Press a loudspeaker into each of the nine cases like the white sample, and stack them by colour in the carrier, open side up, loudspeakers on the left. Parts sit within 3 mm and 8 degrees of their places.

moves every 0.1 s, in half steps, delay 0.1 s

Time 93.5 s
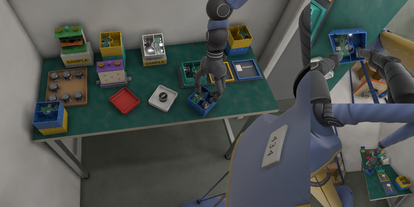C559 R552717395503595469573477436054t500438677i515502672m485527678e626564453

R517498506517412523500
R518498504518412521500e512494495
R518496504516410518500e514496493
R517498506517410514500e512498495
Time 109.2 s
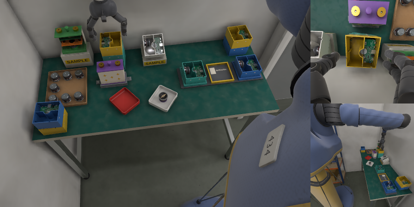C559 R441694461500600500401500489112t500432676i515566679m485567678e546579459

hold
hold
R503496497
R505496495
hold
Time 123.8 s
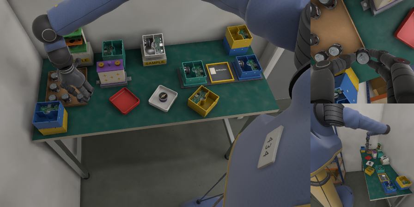C559 R412723396500600500591500458029t500474676i515525678m485525678e504602440

R525500473500594502500
R524502475500596502500
R524504475498594500500e511524498
R524508475498594500500e509522498
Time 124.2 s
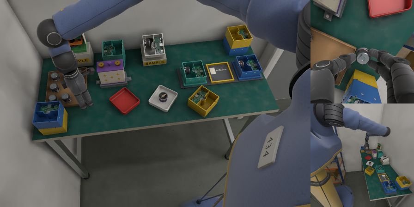C559 R417724391500600501543501410029t500474676i515525678m485525678e508607440

R523510473500596500500e511524498
R524514475500596500500e511528496
R522514474500594500500e513528497
R522520474498590500500e502506499
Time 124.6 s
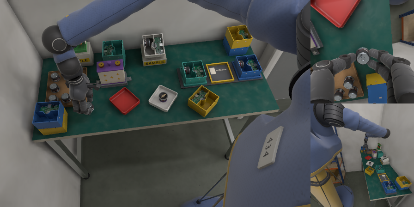C559 R422727386500600500476500403029t500474676i515525678m485525678e510612440

R522524476500582500500e491480502
R516524483500566500500e493482503
R513526487500546500500e500506498
R508524492500526500500e505516497
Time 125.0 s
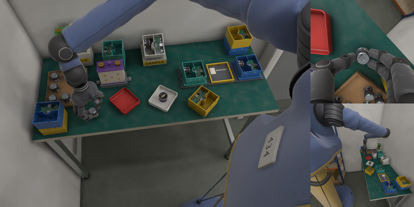C559 R426732382501600500429501430029t500474676i515525678m485525678e509611440

R503516495500510502500
R500508498
R502502499500500500500
hold
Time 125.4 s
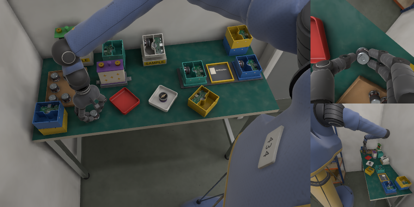C559 R426736382500600500424500435029t500474676i515524677m485525678e510613439

hold
Rt500506498i500496499m500495499
R502496499t500501500i500499500m500499500
Rt500499500i500501500m500501500
R503494497t500498500i500502500m500502500
R501488496t500497500i500504500m500504500
R501478496501500502500t500495500i500506500m500506500
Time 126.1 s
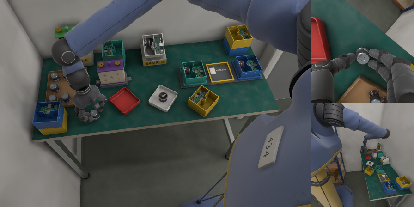C559 R426736382500600500424500435033t500471676i515526678m485527678e510613439

R501464494504498509500t500494500i500507500m500506500
R502454492508496518500m500505500
R502454490513492532500
R503460486519488541500t500499500
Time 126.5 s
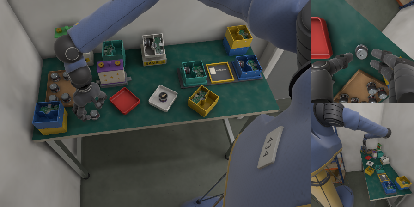C559 R426728381491600504425496434045t500465676i515533678m485533678e513611442

R504470482522486548500
R503480480523486549500e572510525
R504492484521490542500e561512519
R503498488517492533500e555516513
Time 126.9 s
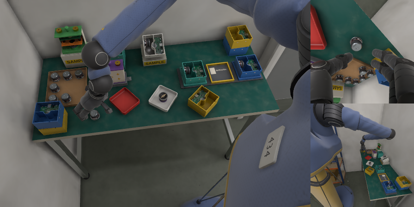C559 R425723378459590516436483425047t500465676i515534678m485534678e526611447

R502502490516494528500e561528510
R502502490514494526500e568534508
R502502492513494524500e556524507
R502504492512494519500
